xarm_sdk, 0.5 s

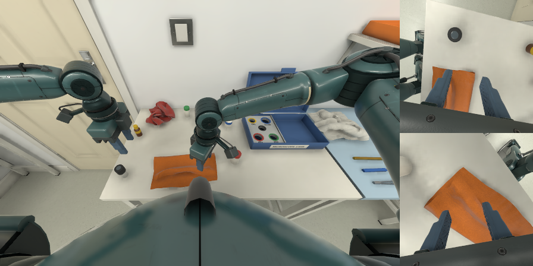R 351 -16 75, -2 1 -100, -87 49 2, 50. L 369 233 150, 0 -1 -100, 100 0 0, 44. Base. Head 0 48. Camera 108 0 490, 67 0 -74, 0 -100 0
right.set_servo_cartesian([350.9, -16.2, 74.6, 178.7, 0.2, -119.4])
right.set_gripper_position(388)
left.set_servo_cartesian([368.8, 233.3, 150.1, 179.9, 0.4, 89.7])
left.set_gripper_position(344)
base.move(0.0, 0.0, 0.0)
head.move(0.0, 48.0)

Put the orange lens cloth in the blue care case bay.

right.set_servo_cartesian([352.3, 14.8, 73.2, 178.8, 0.1, -137.7])
right.set_gripper_position(411)
left.set_servo_cartesian([403.4, 262.1, 177.9, 179.9, 0.3, 89.8])
base.move(-0.2, 0.2, 0.0)
head.move(-0.1, 47.9)
